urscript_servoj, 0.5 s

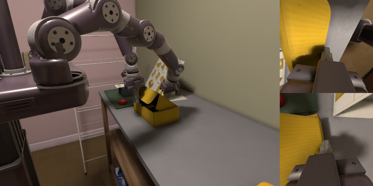R joints -12 64 34 33 35 44 -100, 595 10 928, 9 42 -90, 100 -7 7, 0. L joints -25 28 46 85 1 16 -69, 411 26 955, 7 -4 -100, -100 6 -8, 0. Torso joints 846. Base. Camera 25 -677 1272, 47 82 -33, 86 -51 -3
servoj([-0.2016, 1.1228, 0.5865, 0.5747, 0.6100, 0.7615, -1.7405]) # right
rq_move(255) # right
servoj([-0.4334, 0.4933, 0.8033, 1.4791, 0.0113, 0.2819, -1.2060]) # left
rq_move(255) # left
set_torso([0.846])
set_base([0.000, 0.000, 0.0000])

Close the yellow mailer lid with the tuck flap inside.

servoj([-0.2023, 1.1292, 0.5824, 0.5733, 0.6070, 0.7668, -1.7365]) # right
rq_move(247) # right
servoj([-0.3998, 0.5371, 0.8418, 1.4329, 0.0686, 0.1309, -1.2901]) # left
set_base([0.000, 0.000, 0.0002])
